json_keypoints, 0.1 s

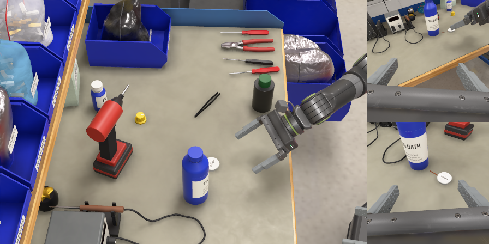R 573 -385 86, 80 -34 -50, -39 -92 1, 110. L 584 -40 148, 42 -85 -31, -90 -34 -27, 110. Camera 1332 245 1387, -41 -49 -77, -75 66 -2
{"right": {"points": [477.7, -343.7, 146.6, 598.4, -325.0, 86.0, 547.8, -444.3, 86.9]}, "left": {"points": [534.1, 62.7, 185.6, 525.7, -61.9, 130.4, 642.7, -17.4, 165.3]}}

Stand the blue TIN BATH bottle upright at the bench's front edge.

{"right": {"points": [525.6, -356.4, 141.0, 643.9, -327.4, 79.5, 603.2, -450.4, 79.9]}, "left": {"points": [533.9, 62.9, 185.4, 525.5, -61.7, 130.4, 642.5, -17.2, 165.3]}}
